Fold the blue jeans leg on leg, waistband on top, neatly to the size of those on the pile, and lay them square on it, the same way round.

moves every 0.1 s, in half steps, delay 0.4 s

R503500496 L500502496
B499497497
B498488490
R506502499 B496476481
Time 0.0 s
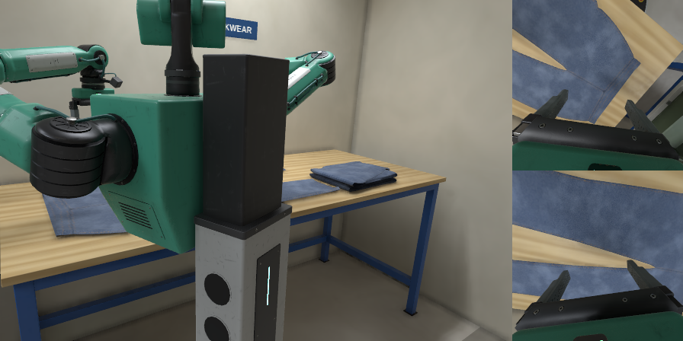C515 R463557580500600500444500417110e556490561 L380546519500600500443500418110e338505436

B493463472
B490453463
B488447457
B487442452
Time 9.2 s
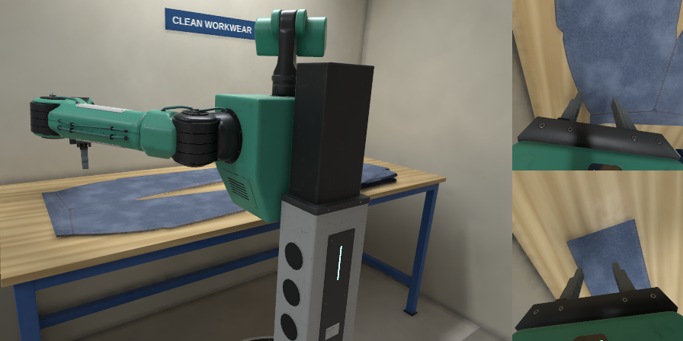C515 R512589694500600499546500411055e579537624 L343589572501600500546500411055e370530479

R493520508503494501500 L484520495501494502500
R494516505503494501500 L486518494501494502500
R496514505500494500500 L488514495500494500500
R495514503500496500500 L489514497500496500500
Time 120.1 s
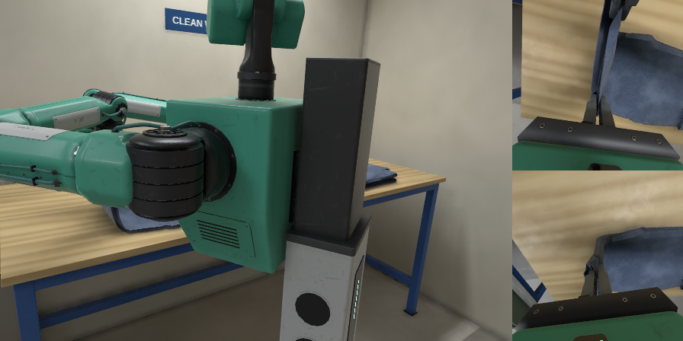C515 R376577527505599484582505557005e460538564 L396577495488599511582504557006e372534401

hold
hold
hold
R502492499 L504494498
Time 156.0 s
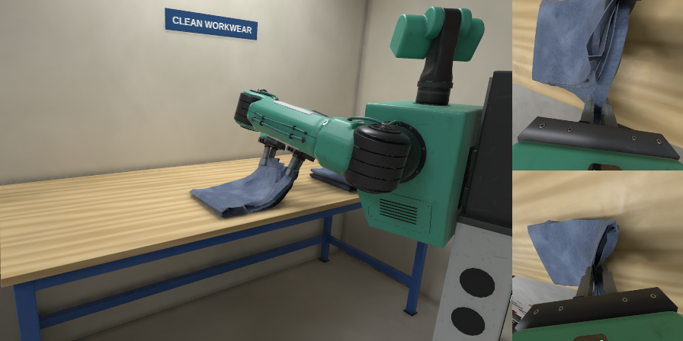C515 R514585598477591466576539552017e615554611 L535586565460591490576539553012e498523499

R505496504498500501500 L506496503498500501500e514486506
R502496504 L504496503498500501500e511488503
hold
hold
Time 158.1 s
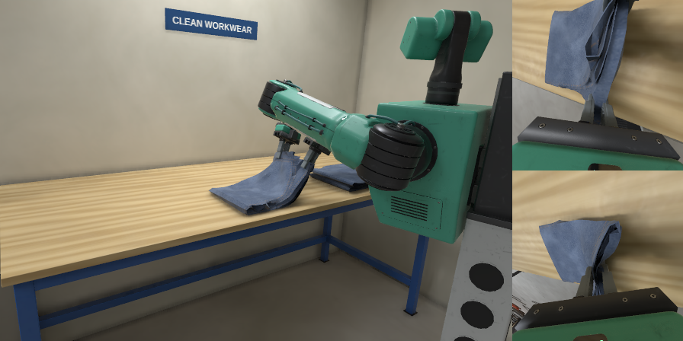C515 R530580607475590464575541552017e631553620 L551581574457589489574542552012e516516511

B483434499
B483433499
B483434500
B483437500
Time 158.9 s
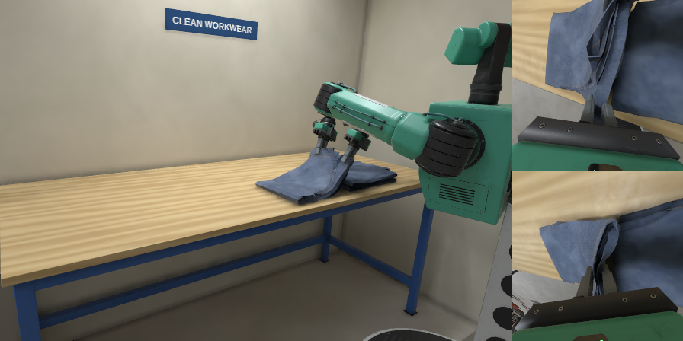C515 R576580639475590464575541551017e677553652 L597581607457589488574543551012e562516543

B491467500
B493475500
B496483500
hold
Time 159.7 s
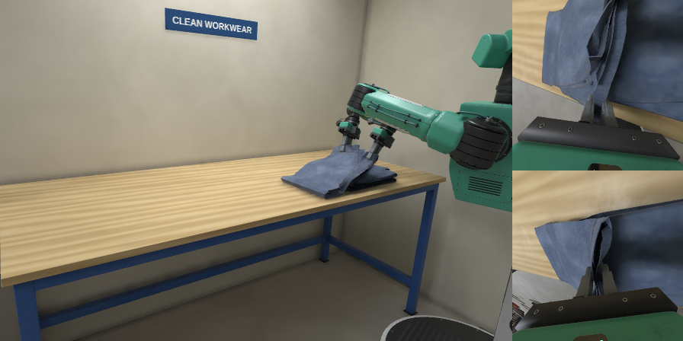C515 R606580660475590464575542551017e707553673 L627581628457589488574543551012e592516564

hold
hold
hold
hold
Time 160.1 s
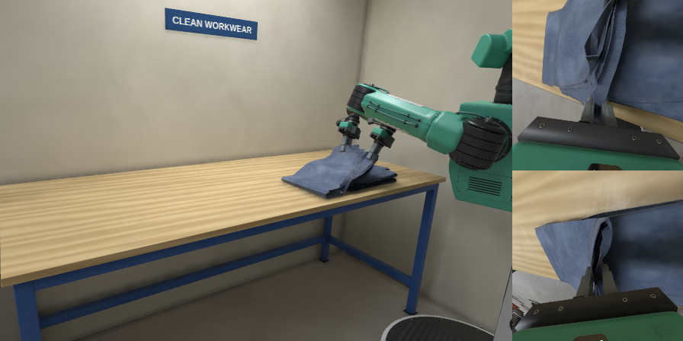C515 R606580660475590464575541551017e708553673 L627581628457589489574542551012e592516564

hold
hold
hold
B499497500
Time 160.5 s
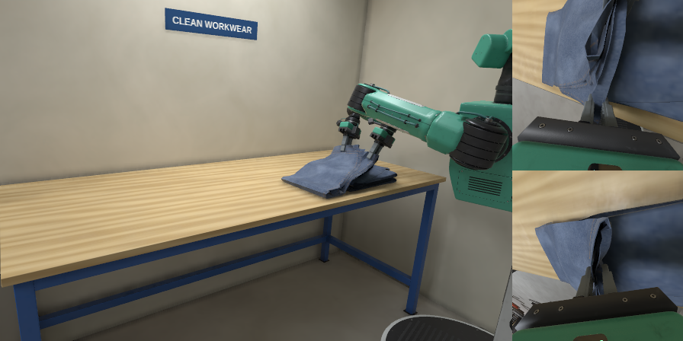C515 R606580660475590464575542551017e708553673 L627581628457589488574543551012e592516564

B497488500
B493474500
B489460499
B487451499
B486448499
B487450500
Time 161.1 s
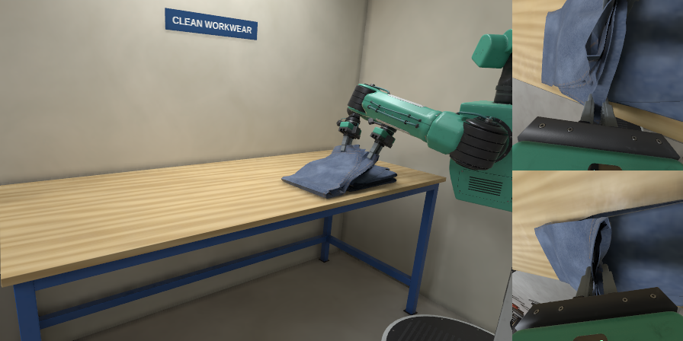C515 R607580661475590464575541551017e710553674 L628581629457590489575542551012e594516565

B489458500
B493471500
B496486499
hold
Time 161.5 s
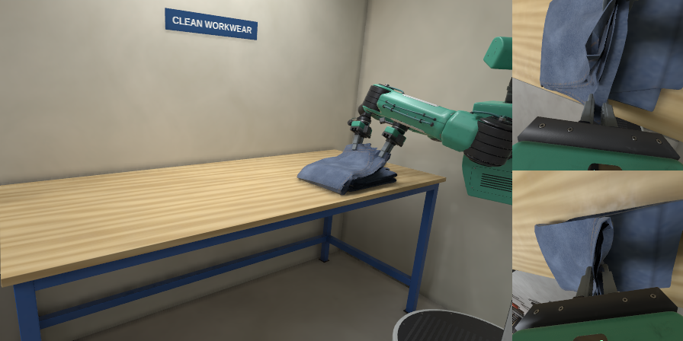C515 R625580673475590464575542551017e727553686 L647581641456589488574543551012e611516577

hold
hold
hold
hold
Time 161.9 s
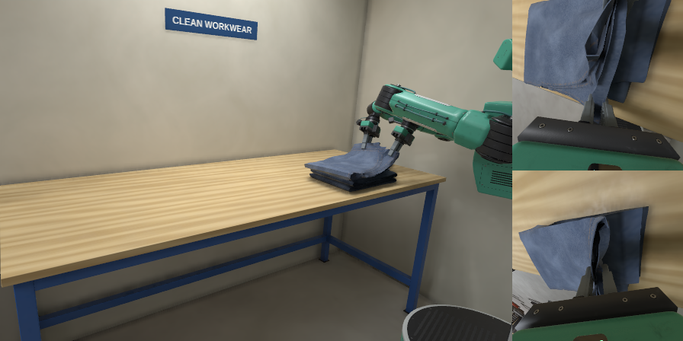C515 R637580681475590464575542551017e738553694 L658581649456589488574543551012e622516585

hold
hold
R498504501 L498504501
R499506503 L501506502502500499500
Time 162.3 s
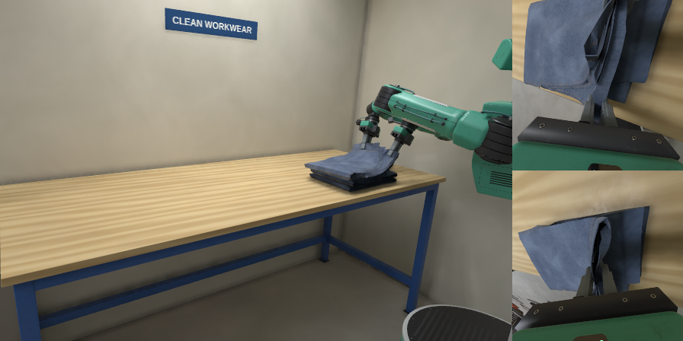C515 R636580681475590464575541551017e738553693 L657581649457589489575543551012e622516585

R502510504501500497500 L502510504503500496500
R502514504503500496500 L502514504503500496500
R503518505503498496500 L502518504503500494500
R504522507504498495500 L505522506505500493500
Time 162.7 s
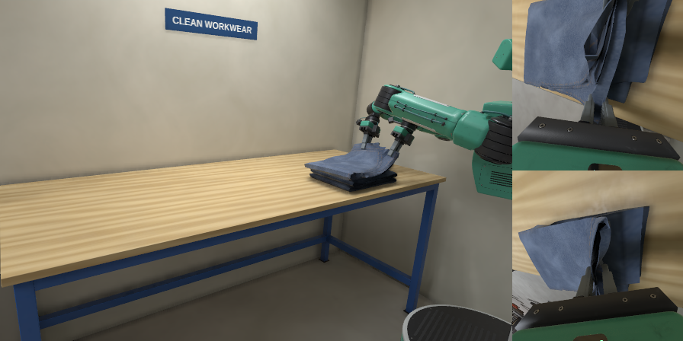C515 R636580681475590464575541551017e738553693 L657581649457589489575543551012e622516585

R506524508503500494500 L506526508507500492500
R506526508503500494500 L506528508507500492500
R506526508505498493500 L504526507507500492500
R505522506505498493500 L504524507505500493500
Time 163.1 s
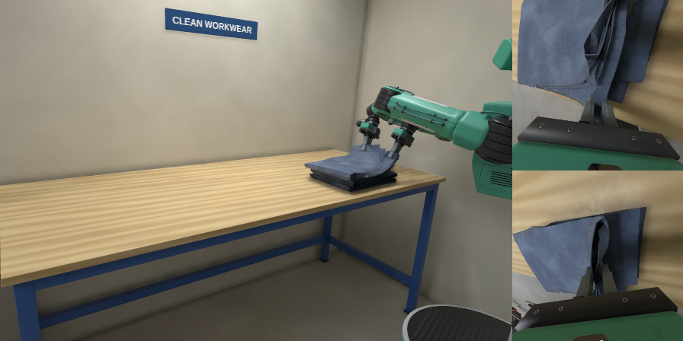C515 R637583682477591465576539552017e738553693 L658583649459591490576539552012e622518585

R503518505 L503520505503500494500
R503516505503500496500 L503514505503500494500
R503512505 L502510504
R500508504 L501508502503500496500
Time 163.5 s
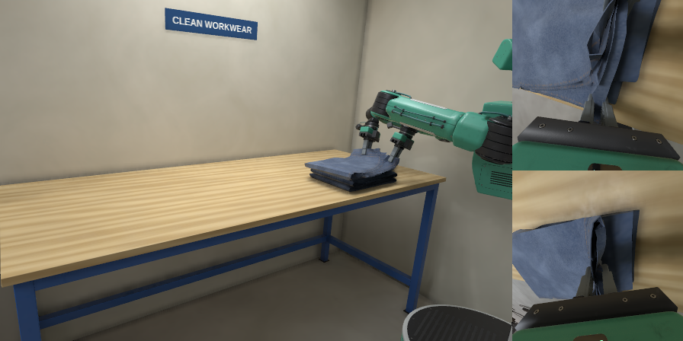C515 R639588683481593467577535553017e738554693 L660589651465593495578532554012e620521584

hold
L498504501
hold
hold
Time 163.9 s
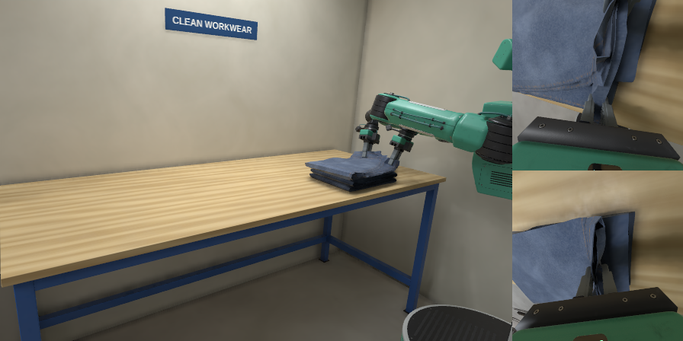C515 R640591684483594469578532554017e738555693 L661591652468595497579528555012e619523584

hold
R500504500503500496500 L498504501
R501506502 L499506503502500499500
R501508502504500495500 L501510502503500496500
R502512504505500493500 L502514504504500495500
R504514503505498493500 L502514504503500494500
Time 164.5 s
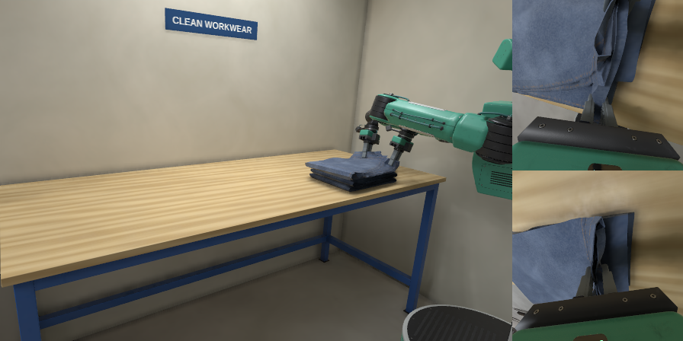C515 R640591684483594469578532554017e739555693 L661592652469595497579527555012e618524584

R505514504505498493500 L502514504503500494500
R505512504505500493500 L502514504504500495500
R502512504503500494500 L501512502503500496500
R496502502500500500500 L498502501500500500500
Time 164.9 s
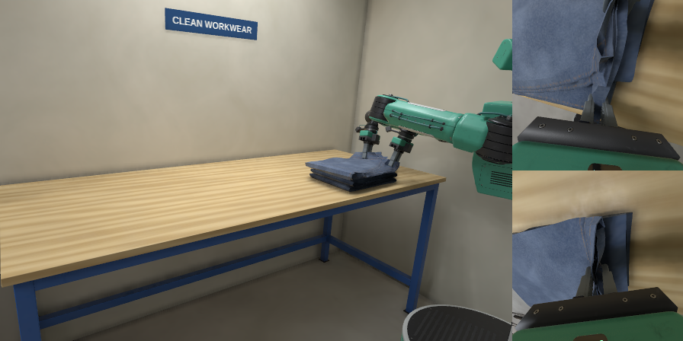C515 R640592684486595471579529554017e738555693 L662593652470596499579525555012e618525584

R499502503500500500500 L498502501499500498500
hold
hold
hold
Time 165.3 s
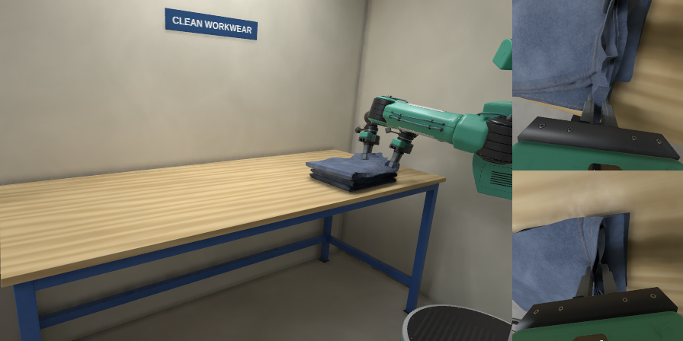C515 R641593684488596473579525555017e737555693 L662595652473596501580522556013e617526583

hold
hold
hold
L498502501
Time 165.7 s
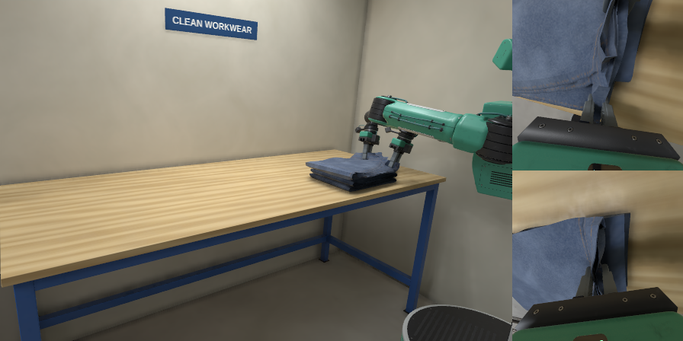C515 R641593684487595473579526555017e737555693 L662594652473596500580523556013e617526583

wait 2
L498504501500500500500
R499506503501500497540 L498504501500500500540
R501506502502500495540 L499506503501500497540
R502504504505500493540 L501506502503500496540
R501500502507500492532 L501504502503500494524
R502500504506500490500 L501502502505500493500
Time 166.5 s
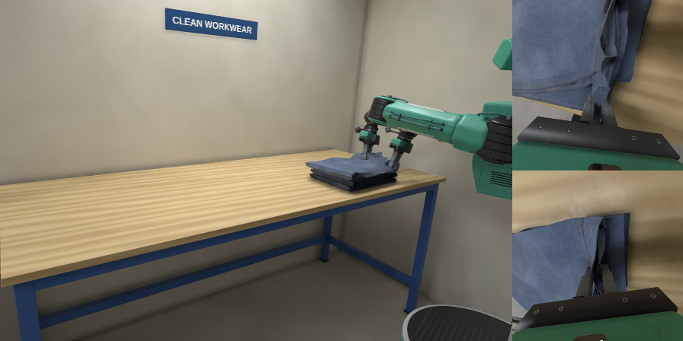C515 R641593684487595473579526555017e737555693 L662594652472596500580523556012e617526583

R505500504507500487500 L503500505506500490500
R505500506509500486500 L505500506508500489500
R505498506509500486500 L507502505508500489500
R505498506509500486500 L506502503506500490500
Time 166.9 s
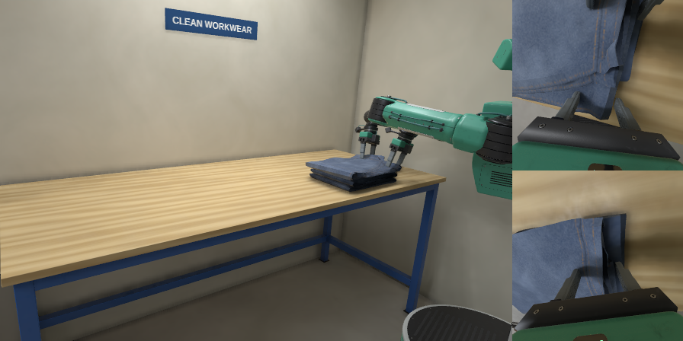C515 R642593685491596475580522556071e736554693 L663594653475597502580520556066e616526583

R503500505506500490500 L503500505504500491500
R500500504504500495500
R499502503503500496500 L499502503501500497500
L500504500
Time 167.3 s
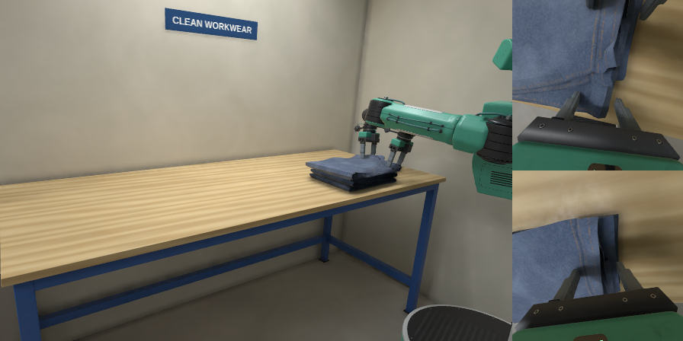C515 R643592686500598481582511557071e733552693 L664594654482598507582511557066e614528581

hold
hold
R497502499 L497502499
R497496499 L497496499
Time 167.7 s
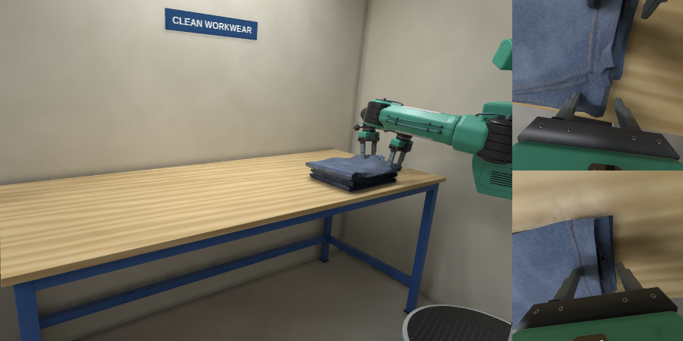C515 R644592687505599484582505557071e731550692 L665594655486599509582506557066e612529580

R496490500 L496490500502500499500
R495486498 L496486500
R495484498 L497484499
R495480498500498500500 L497480499
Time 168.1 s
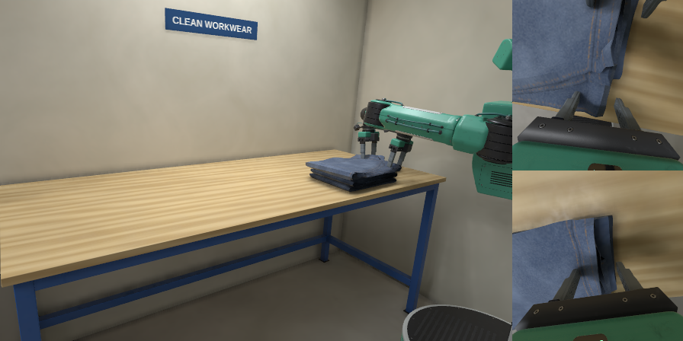C515 R644591687506599484582504557070e731550692 L665594654486599509582506557066e612529580

R495478498 L496478500501500497500
R495472498 L495474498
R493468499502500499500 L491470496502500499500
R492466497e496474502 L491466496502500499500
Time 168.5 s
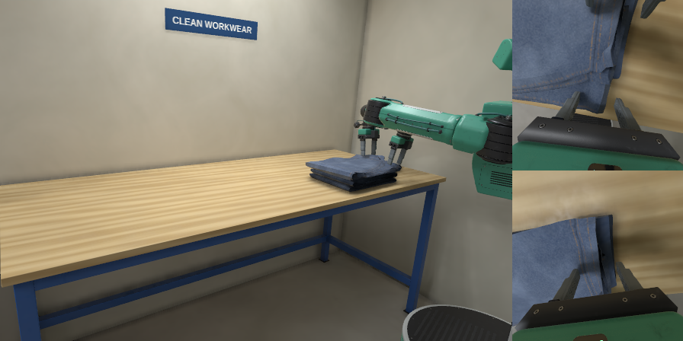C515 R644588687506599484582504557070e731549692 L665590654486599510582506557066e612527579

R489466497e499462503 L488464495501500497500
R487462497502500499500e496456502 L484464490
R485460497e496460500 L480462488498500496500
R481458494503500501500e493456499 L473456482e491486491
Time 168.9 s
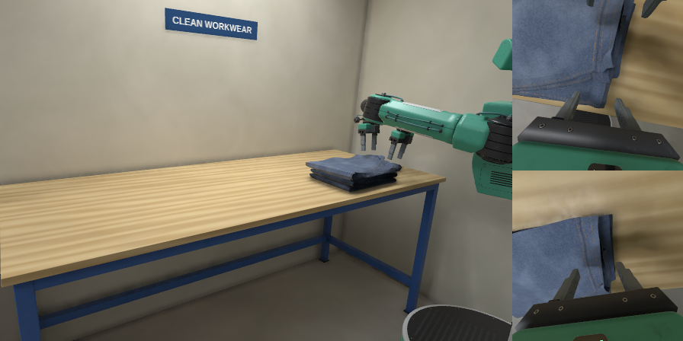C515 R643581686506599485582504558070e729546692 L664583654487599511582504557066e610524578

R480458492504500500500e492450497 L461456477498500496500e475476470
R477454490504500500500e486454494 L451454471498500496500
R472452490504500500500e482464491 L441452465498500496500
R469454489504500503500e484452490 L434452460497500495500
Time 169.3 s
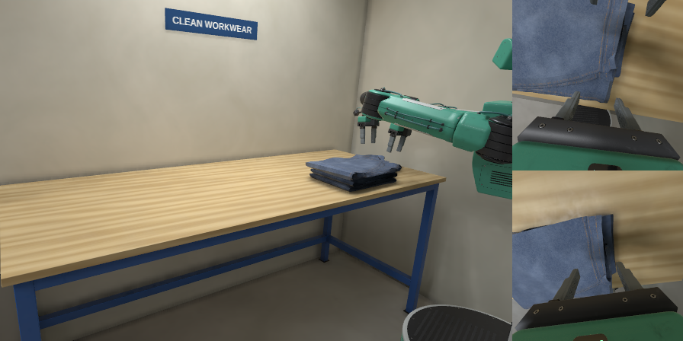C515 R641572685506599486582503558070e727538692 L661574651489599510582503557066e608520575

R469456489504500503500e483446489 L426454457497500495500
R468456485504500500500 L422458453495500496500
R466460486504500500500 L419462452
R464466487505500502500 L420468454495500496500
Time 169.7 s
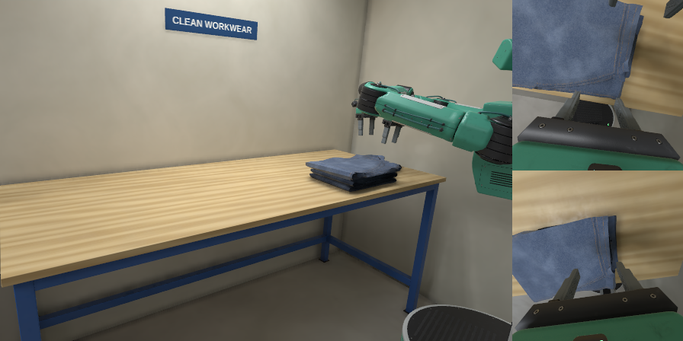C515 R636561683505599489582502558070e722529690 L650563645492599509582502557066e601515567

R466472486505500502500e480464483 L422474457
R468474485e484454481 L425478460496500497500
R468476485503500501500e479464482 L428482461496500497500
R469480487504500503500e478476484 L427484463496500497500
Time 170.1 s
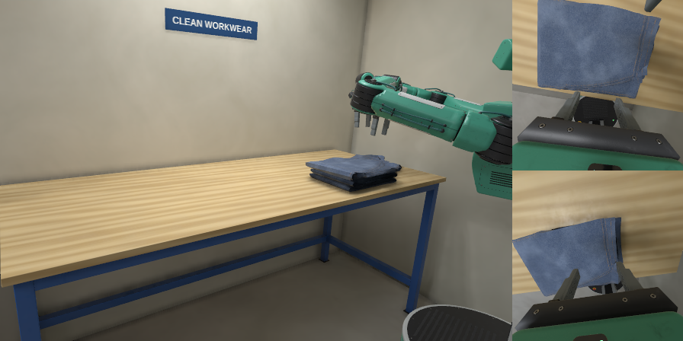C515 R629551680504600492582501558070e716520687 L633554635495600507582500557066e591512553

R469482487504500503500 L429488467496500497500
R470484486 L432488468
R471488488503500501500 L435490470497500499500
R474490489504500503500 L439492473497500499500
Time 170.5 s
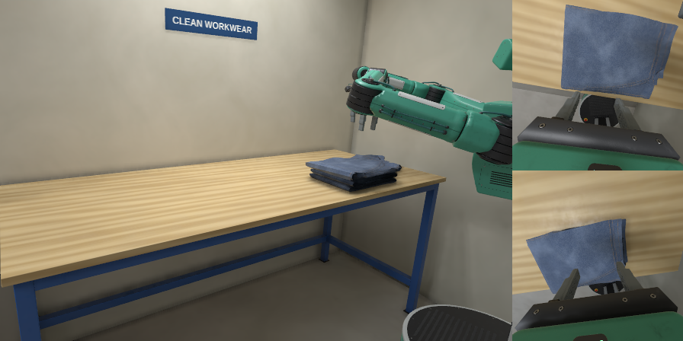C515 R623545677503600495582500558070e710513682 L617548626497600505582500557066e585512541

R477492490 L442496476497498499500
R478494491501500502500 L449496479497498499500
R478496493 L454498481497500499500
R483498493501500502500 L460500484e497486472
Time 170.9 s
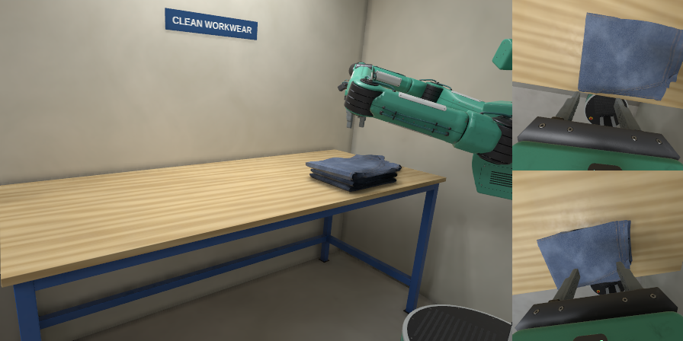C515 R617541674502600498582500558070e704510678 L603545619499600503582499557066e581512531

R486498494 L464502487499500498500e501474475
R487498496 L469500489e501478475
R487500496503500501500 L474502489
R489504497 L478504491498500501500
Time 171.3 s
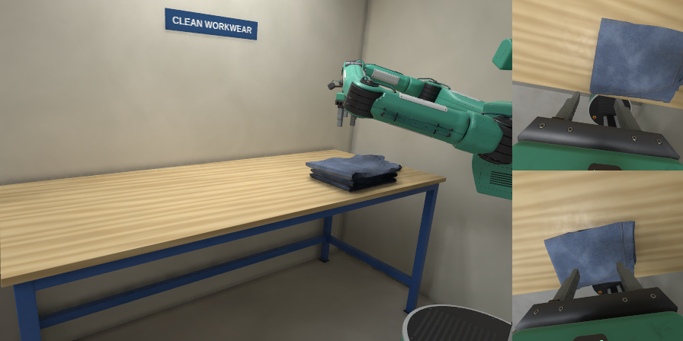C515 R612539672501600498582500558070e700509675 L592544614499600502582500557066e579513525

R490504498 L481504494
R491504500 L483502498
R493502499 L485502497499500498500
hold
